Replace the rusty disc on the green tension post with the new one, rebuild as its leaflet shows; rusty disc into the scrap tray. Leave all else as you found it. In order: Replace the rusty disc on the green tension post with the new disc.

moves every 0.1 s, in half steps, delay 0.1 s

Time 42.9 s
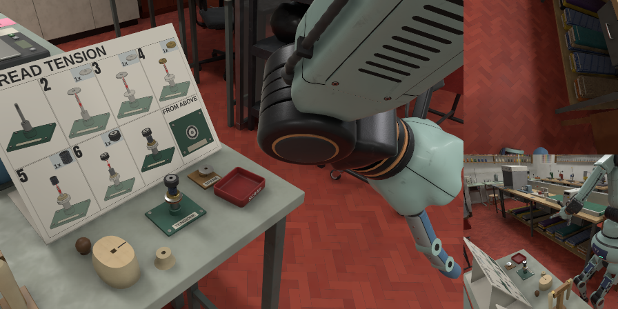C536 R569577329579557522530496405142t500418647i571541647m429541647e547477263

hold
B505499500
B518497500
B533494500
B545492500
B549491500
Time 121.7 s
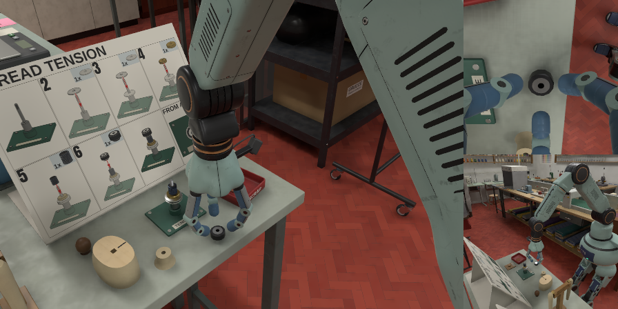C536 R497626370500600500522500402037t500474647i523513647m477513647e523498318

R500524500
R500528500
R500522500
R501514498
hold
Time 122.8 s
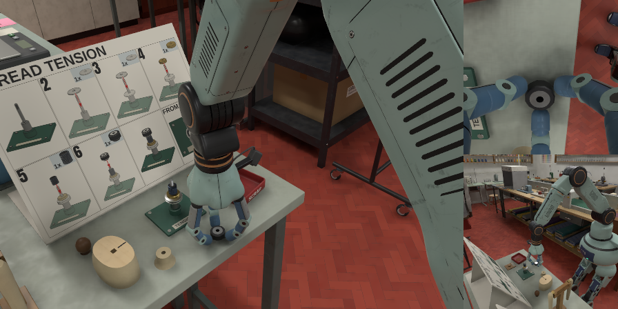C536 R497632369500600500522500402028t500478647i518511647m481511647e522501320

Rt500503500i497498500m505497500
Rt500503498i495497497m504498497
Rt500507496i490494494m509495494
Rt500511494i485491491m514492491
Rm514492493
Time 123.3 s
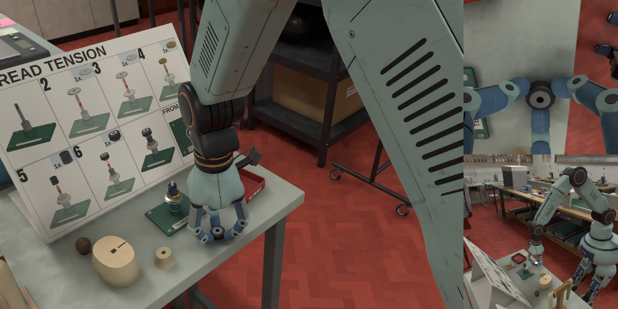C536 R497631369500600500522500402023t500481646i516509647m483509646e522501320

hold
Rt500510496
hold
hold
R500470500
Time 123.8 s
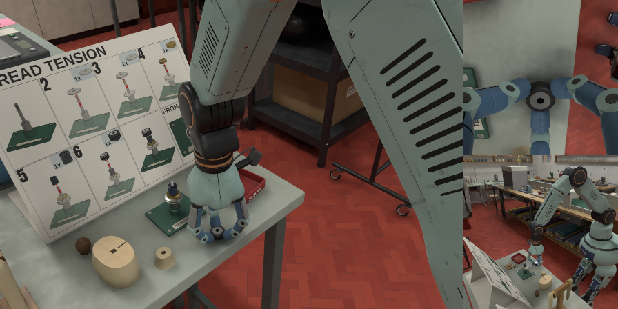C536 R497632369500600500522500402021t500481646i516509646m484509646e522501320

R499436502
R494414504
R485406509
R460420527498494499500
R435446546498490499500
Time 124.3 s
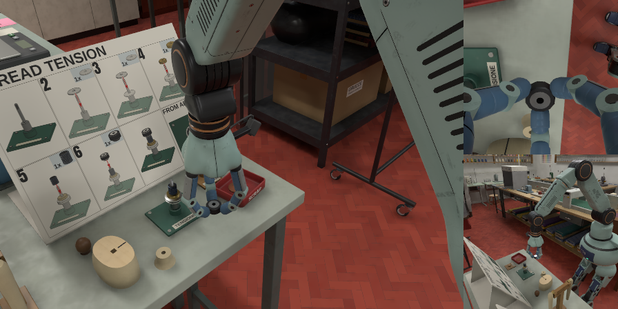C536 R496614371500600501522501402021t500481646i516509646m484509646e526493313

R422466556500490500500
R424482555500490500500
R447508538499492502500
R472526519
R491522507
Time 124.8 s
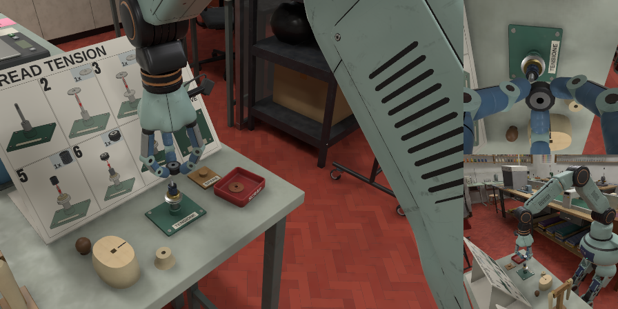C536 R478606383500600500531500405021t500481646i516509646m484509646e518502319

hold
R500500500
hold
hold
R500504500
R502508501i486493493m514494494
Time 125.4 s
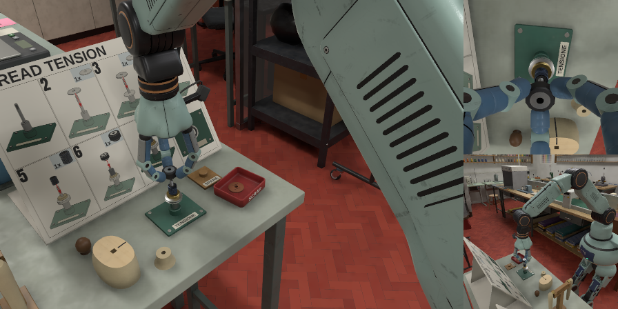C536 R477609384500600500531500405021t500481646i516509646m484509646e517504320

R502510501
R500508500
R500508500
R500508500
R500506500
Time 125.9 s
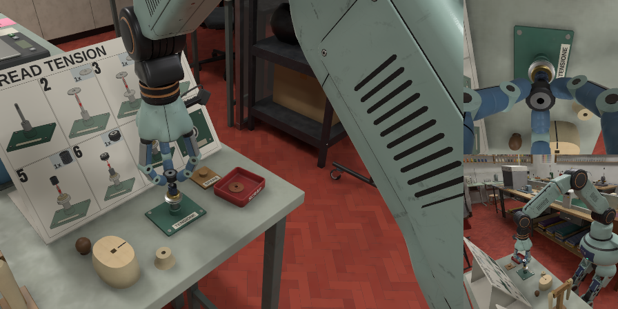C536 R477611384500600500531500405021t500482646i516509646m484509646e517505321

hold
hold
hold
R500504500
R500508500500508500500
R500506500500546500500
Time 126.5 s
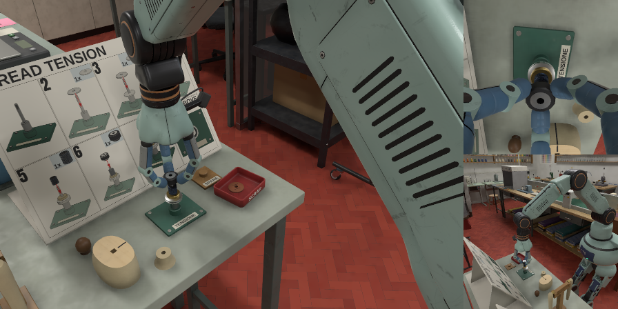C536 R477612384500600500530500405021t500482646i516509646m484509646e516505321

R500502500500586500500
R500502500500606500500
R500502500500608500500i485493493m514492493
R500502500500610500500
R500502500500610500500
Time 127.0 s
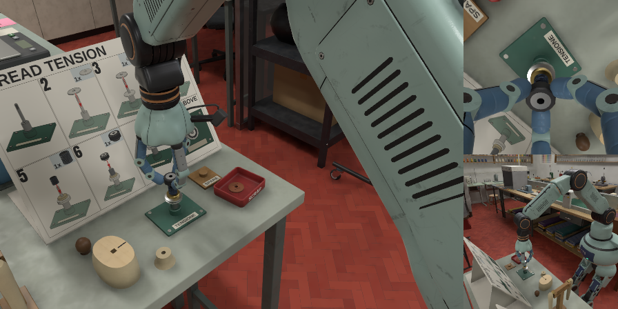C536 R477613384500600500448500415021t500482646i516509647m484510646e516505321

R500502500499610502500
R498502499499608502500
R498502499500608500500
R498502499498610499500
R499502502499612502500
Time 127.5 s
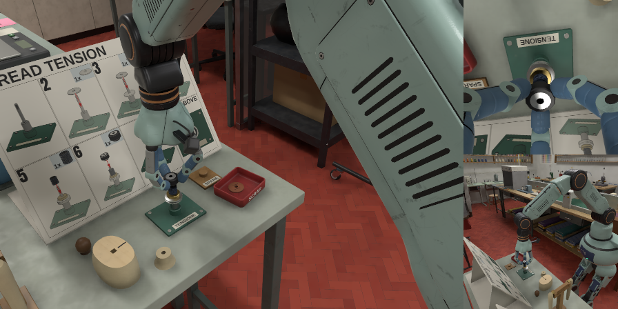C536 R477613384500600500400500502021t500482646i516509647m484509646e516505321

R499502502499608502500
R499502502500610500500
R499502502500610500500
R499502502499610502500
R499502502499612502500
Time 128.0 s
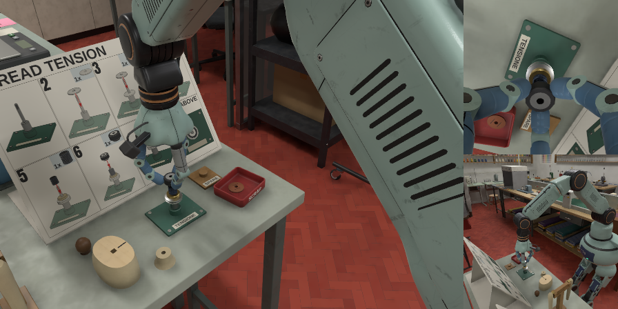C536 R477613384500600500450500587021t500482646i516509647m484509646e516506321

R499502502500610500500
R499502502500608500500
R499502502500610500500
R499502502500610500500
R499502502502610501500
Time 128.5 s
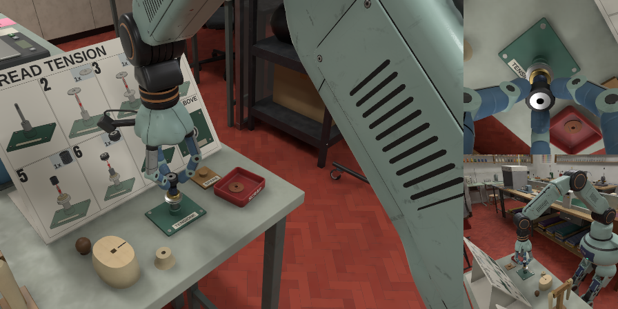C536 R477613384500600499551500586021t500482646i516509647m484509646e516506321

R499502502502608501500
R499502502499610502500
R499502502499610502500
R499502502500610500500
R500502500500610500500
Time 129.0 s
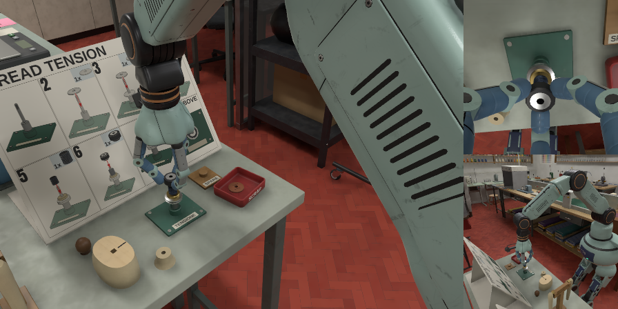C536 R477613385500600500600500500021t500482646i516509647m483509646e516506321

R500502500500610500500
R499502502500602500500t500507497i489495495m511495495
R499502502500564500500t500502499i496498498m504498498
Rt500499500i501500500m499500500
Rt500497500i503501500m497501500
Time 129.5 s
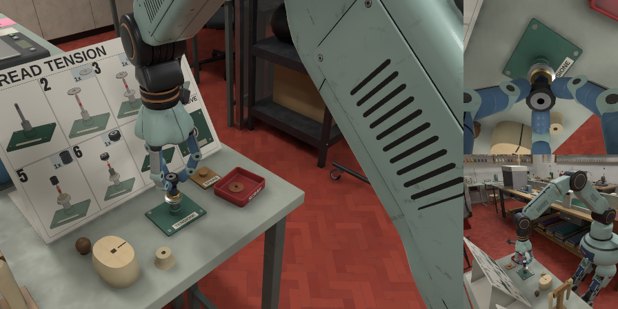C536 R477613384500600500570500428022t500481646i516510647m483510647e516506321

Rt500495500i504502500m496502500
R500502500t500494500i506503500m495503500
R500500500502500501500t500496500i504503500m497502500
hold
R500500500500492500500
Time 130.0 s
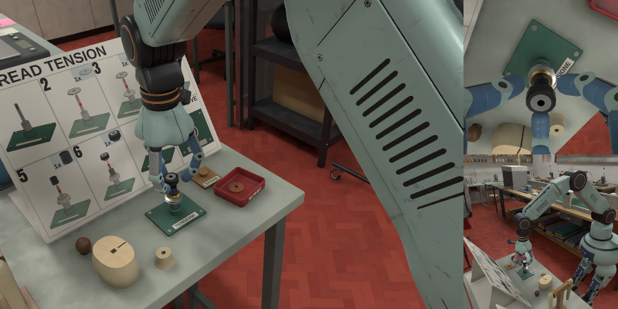C536 R477613385500600500570500428035t500475646i522513647m478512647e516506321

R500500500500454500500
R500500500500412500500
R500498500501394498500i500499500
R500500500501390498500
R500500500500390500500
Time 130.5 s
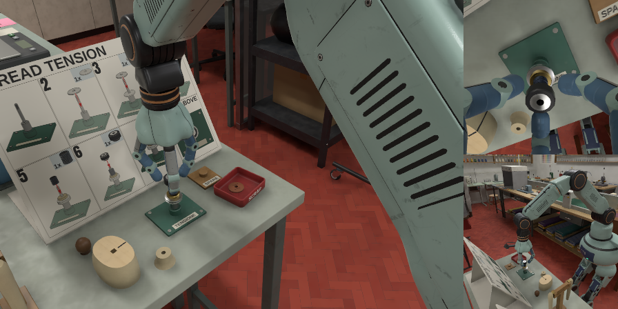C536 R477613385500600500599500486035t500475646i523513647m478513647e516506321

R500500500500390500500
R500498500500390500500
R498500499500390500500
R500500500500390500500
R500500500501390498500
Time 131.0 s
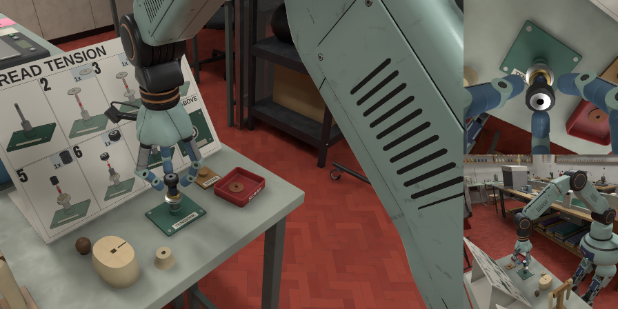C536 R476613385500600500562500578035t500475646i522512647m478513647e516506321

R500500500501390498500
R500500500500390500500
R500500500500390500500
R500498500501392498500
R500498500501392498500
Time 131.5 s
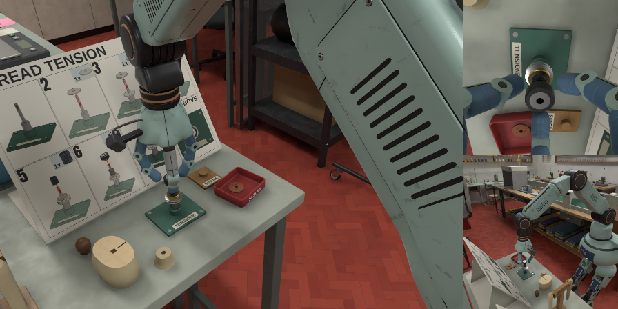C536 R477613385500600500463500593035t500475646i522512647m478513647e516505321

R500500500500390500500
R500500500498390499500
R500500500501392498500
R500500500501390498500
R500500500500388500500
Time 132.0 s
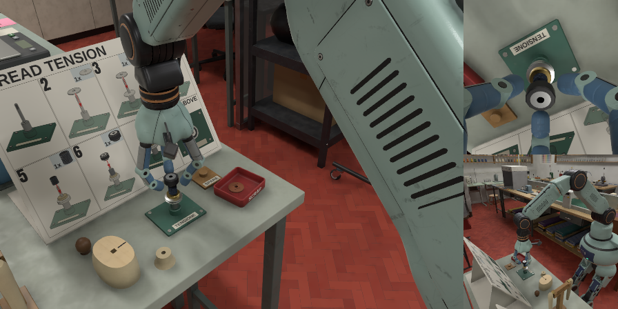C536 R477613385500600500401500515035t500475646i522512647m478513647e516505321

R500500500500392500500
R500500500501392498500
R500500500501388498500
R500500500500390500500
R500498500500390500500
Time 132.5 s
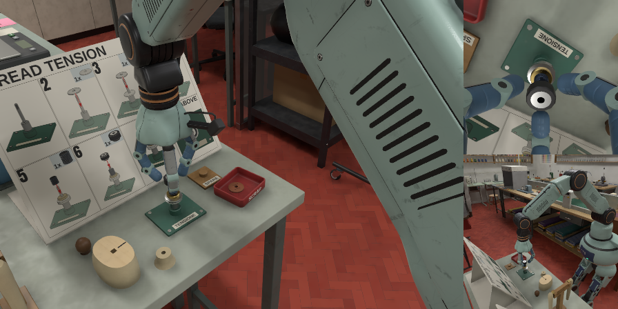C536 R477613384500600500437500422035t500475646i522512647m478513647e516506321

R500498500500390500500
R500500500500390500500
R500500500500398500500
R500500500500436500500
R500500500502478501500
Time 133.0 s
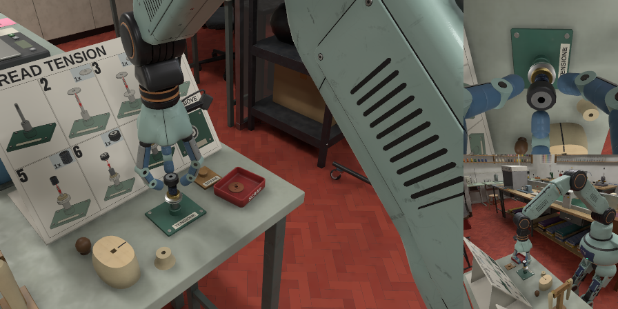C536 R477613385500600500529500404035t500475646i522512647m478513647e516506321

hold
R500500500500500500500
hold
Rt500504501i495498500m505498500
hold
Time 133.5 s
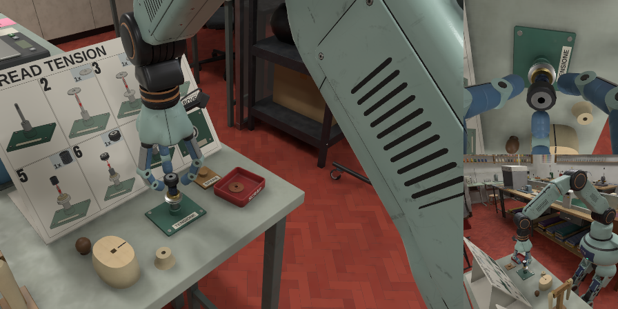C536 R477613385500600500533500406035t500475646i522512647m478513647e516505321

Rt500504500i495498500m505497500
Rt500506500i495497500m505497500
Rt500506500i495497500m505497500
Rt500505500i499499500m500500499
Rt500503498i494497497m506496497
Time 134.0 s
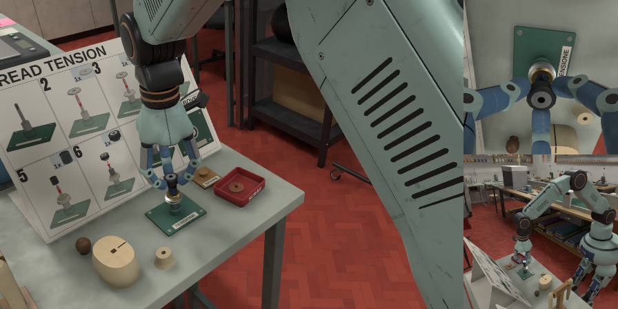C536 R477612385500600500533500406023t500481648i517510648m483510648e516505321

Rt500507496i489494494m511493494
R500500500500508500500t500509495i487492493m514492493
R500500500500546500500t500507497i490494495m511493495
R500500500500588500500t500507497
R500500500500606500500i489495495m511493495
R500500500500608500500t500508496i487494494m512492494
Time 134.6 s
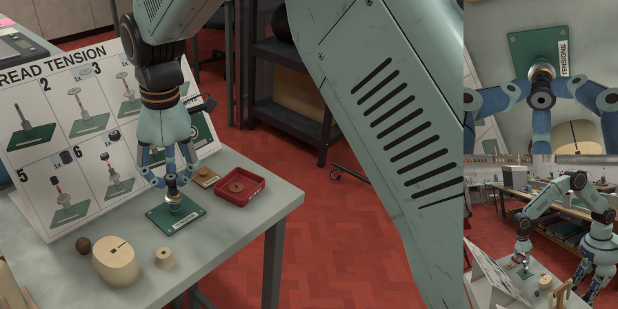C536 R477613384500600500499500400022t500482647i517509647m484510647e516505321

R500500500500610500500t500510496i486494493m513491493
R500500500499612502500t500510495i485493492m514491492
R500500500499610502500
R500498500500610500500
R500498500500610500500i485494493m513491493
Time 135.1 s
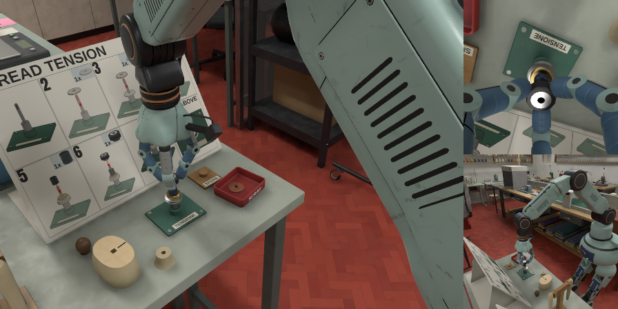C536 R477613384500600500413500450021t500482646i516509647m484510647e516505321

R500500500499610502500
R500500500499610502500
R500500500500610500500
R500500500500610500500
R500498500499610502500
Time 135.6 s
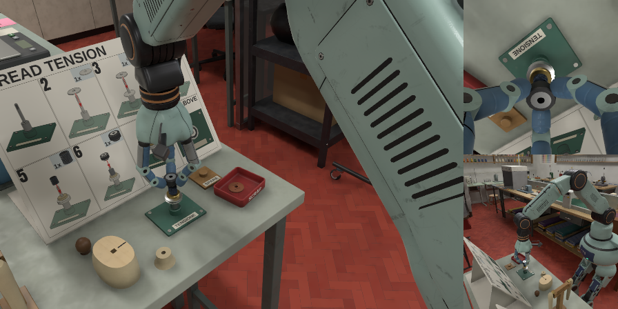C536 R477613384500600500413500550021t500482646i516509647m484510647e516505321

R500498500499612502500
R500500500500612500500
R500500500500610500500
R500500500499610502500
R500500500499610502500
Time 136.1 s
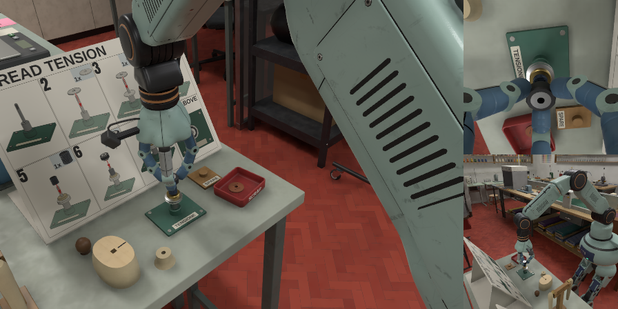C536 R477613384500600500499500600021t500482646i516509647m484510647e516506321

R500500500500612500500
R500500500500610500500
R500500500500608500500
R500500500500610500500
R500500500500612500500
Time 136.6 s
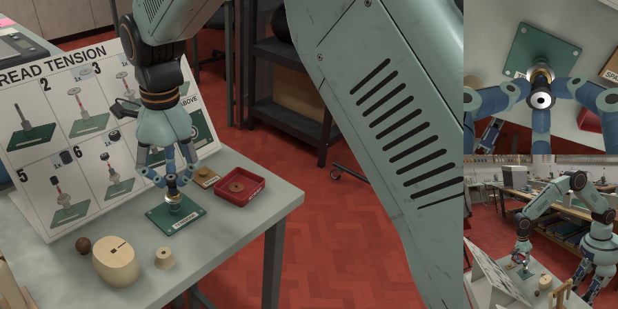C536 R477613384500600500586500551021t500482646i516509647m484510647e516506321

R500500500502608501500
R500500500502608501500
R500500500499610502500
R500500500499604502500t500508497i489496495m510493495
R500500500500562500500t500503499i496499499m503497499
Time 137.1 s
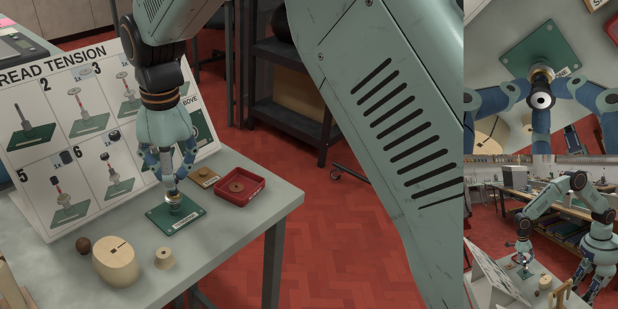C536 R477613384500600500587500450021t500482646i516509647m484510647e516505321

R500500500500522500500t500499500i501500500m499500500
Rt500497500i503501500m498502500
R500500500t500495500i504502500m496503500
Rt500494500i505504500m495503500
Rt500496500i504503500
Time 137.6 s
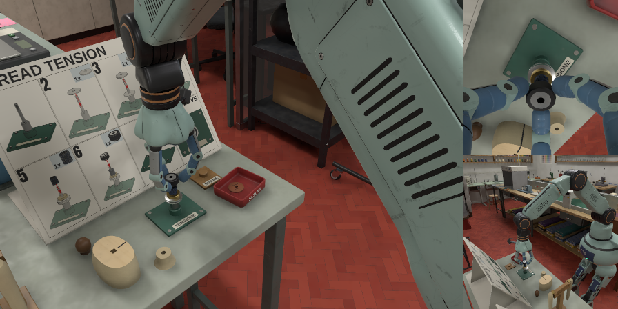C536 R477613384500600500570500428027t500478647i519510647m481511647e516505321

Rm498501500
R500500500500492500500
R500500500501454498500m500499500
R500500500501414498500
R500500500500394500500
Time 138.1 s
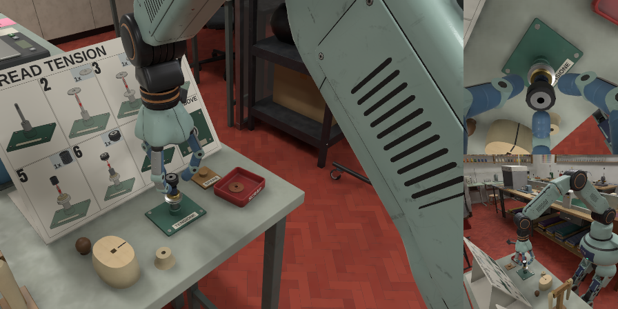C536 R477613384500600500580500440036t500475647i522513647m478513647e516505321

R500500500500392500500
R500500500500390500500
R500500500500390500500
R500500500500388500500
R500500500500392500500
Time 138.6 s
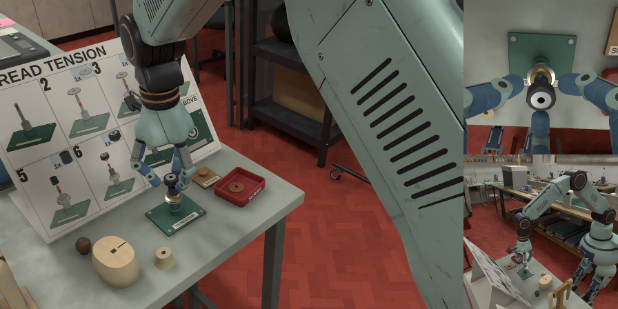C536 R477613384500600500593500538036t500475647i522513647m478513647e516505321

R500500500501392498500
R500500500501388498500
R500500500500390500500
R499500502500390500500
R500500500500392500500
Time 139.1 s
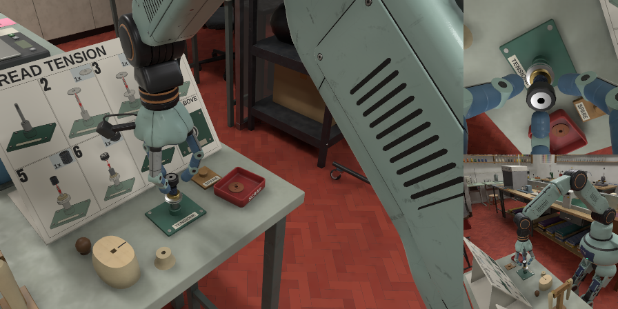C536 R477613384500600500514500599036t500475647i522513647m478513647e516505321

R500500500500390500500
R500500500501392498500
R500500500501388498500
R500500500500388500500
R500500500500390500500
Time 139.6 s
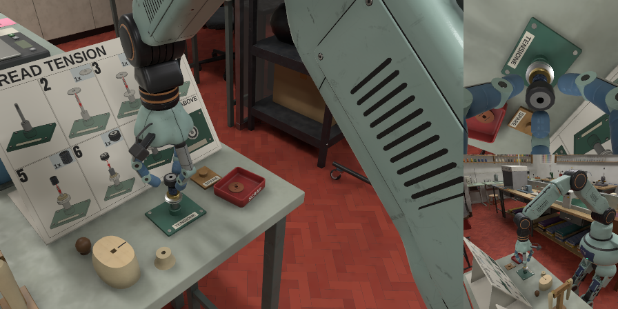C536 R477613384500600500422500562036t500475647i522513647m478513647e516505321

R500500500501390498500
R500500500501390498500
R500500500501392498500
R500500500500390500500
R500500500500390500500
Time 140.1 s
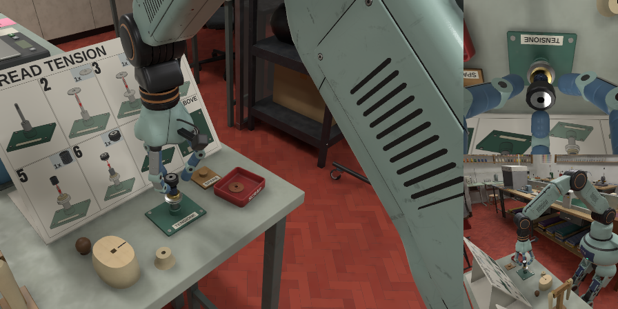C536 R477613384500600500407500464036t500475647i522513647m478513647e516505321

R500500500501390498500
R500500500501388498500
R500500500500388500500
R500500500500390500500
R500500500500398500500
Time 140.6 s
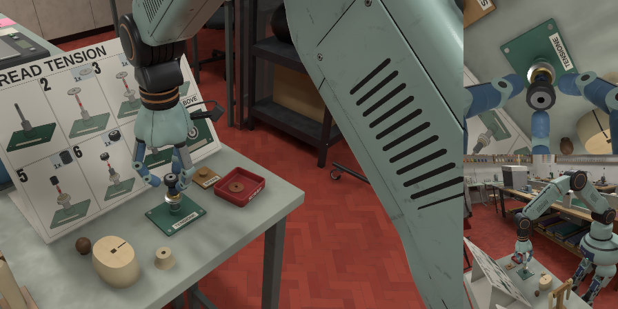C536 R477613384500600500484500401036t500475647i522513647m478513647e516506321

R500500500500436500500
R500500500500478500500
hold
hold
Rt500505500i495497500m505497500
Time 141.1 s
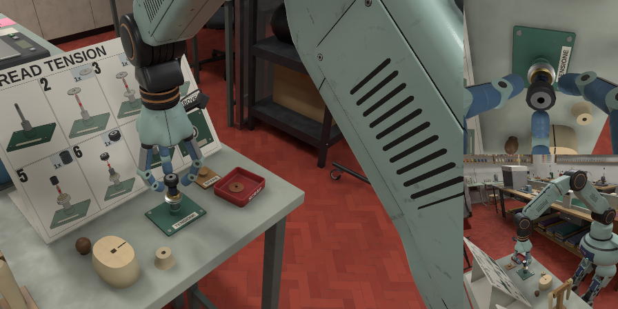C536 R477613384500600500534500406036t500475647i522513647m478513647e516506321

hold
Rt500505500i495497500m505497500
Rt500505500i495497500m506497500
Rt500505500i495497500m505497500
Rt500502499i497498498m503498498
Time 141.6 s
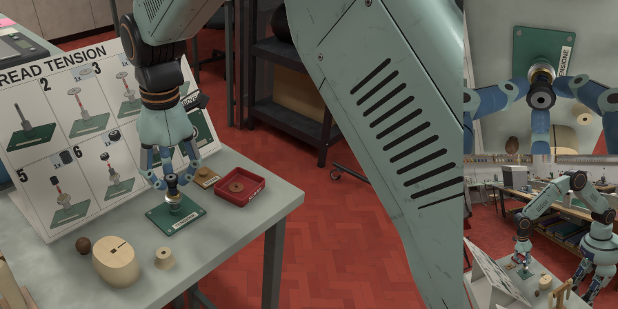C536 R477613384500600500533500406024t500480647i517510647m483510648e516506321

Rt500505497i492495495m508495495
Rt500509495i487493492m513493492
R500500500500508500500t500511495i486492492m515492492
R500498500500546500500m514492493
R500498500500588500500i487492493
R500498500500608500500
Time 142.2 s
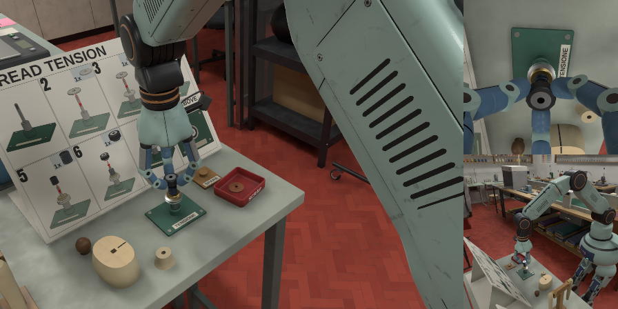C536 R477613384500600500519500402021t500481646i516509646m485509646e516506321

R500498500500608500500
R500498500500610500500
R500498500500610500500
R500500500500612500500
R500500500500610500500
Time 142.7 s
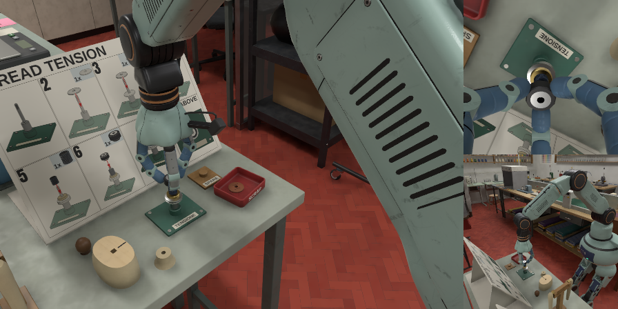C536 R477613384500600500425500433021t500481646i517509646m485509646e516506321

R500498500499610502500
R500498500499610502500
R500500500500610500500i486494493m512491493
R500500500500610500500
R500498500499612502500
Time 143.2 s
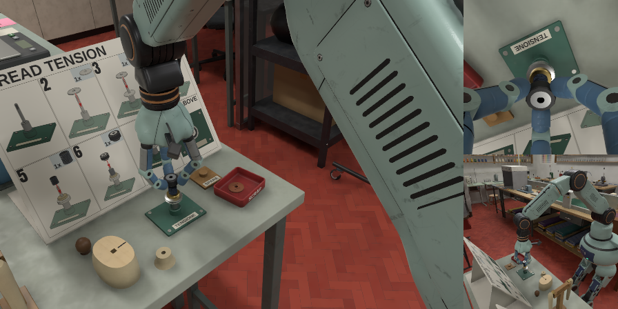C536 R477613385500600500405500531021t500481646i517509646m485509646e516506321

R500498500499608502500
R500500500500608500500
R498500499500612500500
R498498499500612500500
R500498500500610500500
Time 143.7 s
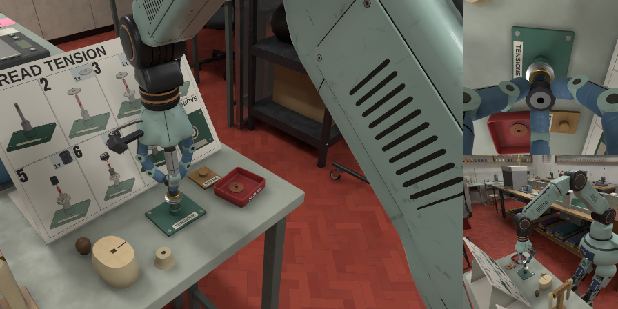C536 R477613384500600500479500598021t500481646i516510646m484508647e516506321

R500500500501610503500i488492494
R500500500501612503500
R500498500500608500500
R498500499500610500500
R498500499500610500500
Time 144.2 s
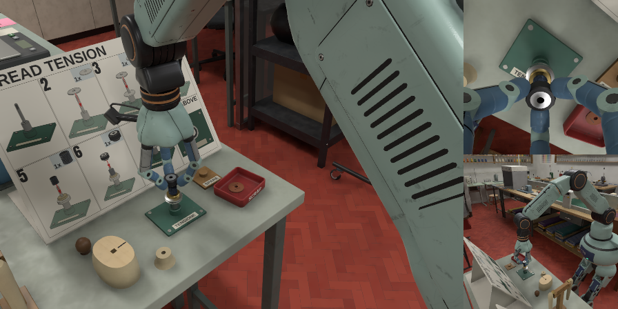C536 R477613384500600500574500567021t500481646i516509646m484508647e516506321

R500500500499612502500
R499500502499610502500
R499500502500608500500
R500500500500610500500
R500500500500602500500t500508497i490494496m510494495
